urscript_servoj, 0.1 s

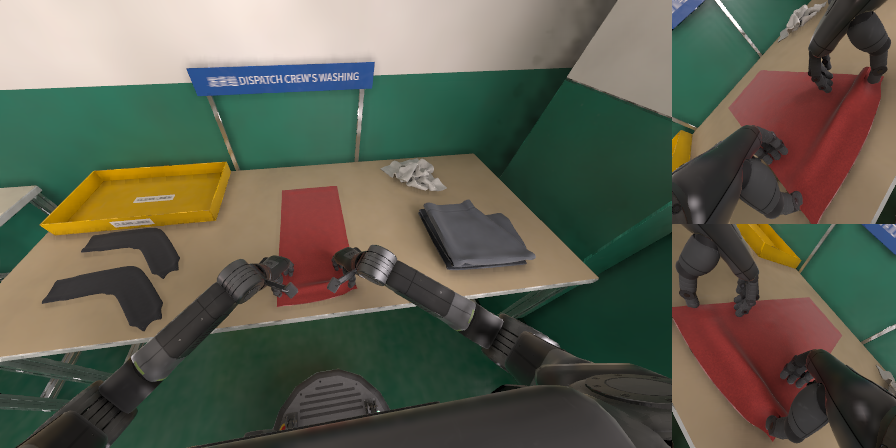R joints 22 29 -48 112 17 -70 32, 409 -84 27, 0 0 -100, 92 38 0, 55, tips 15 12 124, 21 82 126, 4 82 126, -12 83 122, -27 84 110. L joints 20 31 -45 112 19 -69 29, 409 100 28, -1 0 -100, -92 39 0, 55, tips 15 -12 124, 21 -82 126, 4 -82 125, -13 -82 122, -28 -84 109. Torso joints 363. Base. Head -8 48. Camera 71 -11 653, 66 -9 -75, -14 -99 0
servoj([0.3777, 0.5134, -0.8436, 1.9472, 0.2949, -1.2232, 0.5655]) # right
rq_move(108) # right
set_thumb([0.015, 0.012, 0.124]) # right
set_index([0.021, 0.082, 0.126]) # right
set_middle([0.004, 0.082, 0.126]) # right
set_ring([-0.012, 0.083, 0.122]) # right
set_little([-0.027, 0.084, 0.110]) # right
servoj([0.3476, 0.5401, -0.7908, 1.9570, 0.3338, -1.2070, 0.5083]) # left
rq_move(109) # left
set_thumb([0.015, -0.012, 0.124]) # left
set_index([0.021, -0.082, 0.126]) # left
set_middle([0.004, -0.082, 0.125]) # left
set_ring([-0.013, -0.082, 0.122]) # left
set_little([-0.028, -0.084, 0.109]) # left
set_torso([0.363])
set_base([0.000, 0.000, 0.0000])
set_head([-0.1390, 0.8366])

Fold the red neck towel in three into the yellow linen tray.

servoj([0.4103, 0.5137, -0.8228, 1.9822, 0.3150, -1.2837, 0.5729]) # right
set_little([-0.027, 0.084, 0.109]) # right
servoj([0.3885, 0.5402, -0.7819, 1.9896, 0.3472, -1.2683, 0.5371]) # left
rq_move(108) # left
set_middle([0.005, -0.081, 0.125]) # left
set_little([-0.028, -0.085, 0.110]) # left
